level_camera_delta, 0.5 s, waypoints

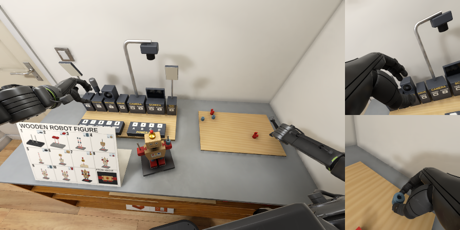R 555 637 429, -5 90 42, 99 -1 16, 7, tips 13 26 104, 14 55 105, 5 37 57, -8 34 51, -17 34 46. L -309 327 393, 25 86 44, 20 40 -89, 35, tips 13 -15 104, 20 -63 105, 5 -63 106, -8 -33 55, -18 -33 50. Base. Head -12 48. Camera 1541, 0 74 67, 100 0 0

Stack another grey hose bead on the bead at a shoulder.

R363457474499460501493t500504499i500496499m500500500r500500500l500500500 L499500500500500500501t500500500i500500500m500500500r500500500l500500500 B500500500
